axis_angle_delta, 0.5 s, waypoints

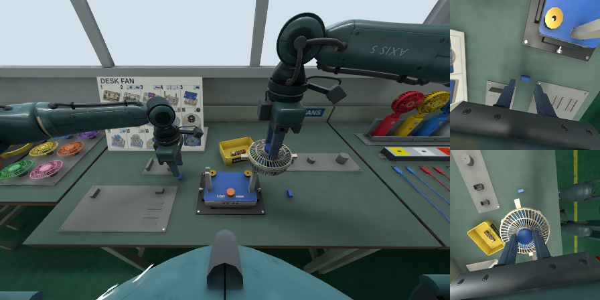R 393 -115 210, -1 -1 -100, -100 1 1, 31. L 454 161 60, 0 0 -100, -100 0 0, 39. Base. Head 0 42. Camera 113 0 447, 74 0 -67, 0 -100 0

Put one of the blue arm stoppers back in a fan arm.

right position: -0.5 9.6 -0.9; rotation: 0.00 -0.71 -0.71 0.7; gripper: 2.0
left position: 0.0 -0.1 0.0
base: 0.0 0.0 0.0
head: 0.0 -0.1
